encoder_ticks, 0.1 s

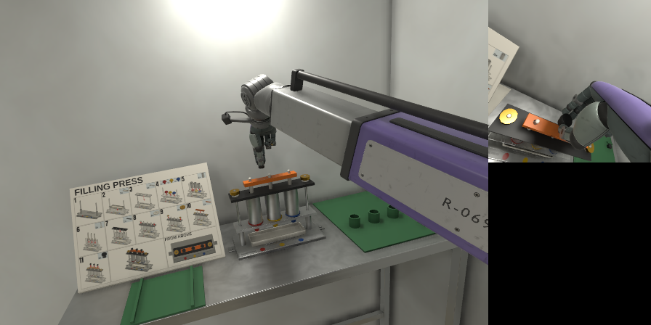R joints -20 106 180 -19 -74 30, 758 216 1132, 0 0 -100, 98 -18 0, 16, tips 15 30 122, 23 62 123, 6 62 123, -8 28 64, -17 31 57. Torso joints 650. Base. Camera 8 356 1366, 95 -12 -29, -16 -98 -14
1817,3255,180,1836,1208,2395,16,15,30,122,23,62,123,6,62,123,-8,28,64,-17,31,57,650,0,0,2048

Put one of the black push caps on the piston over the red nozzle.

1782,3246,185,1819,1207,2431,2,16,47,116,22,55,121,6,53,119,-8,28,63,-17,31,58,650,0,0,2048
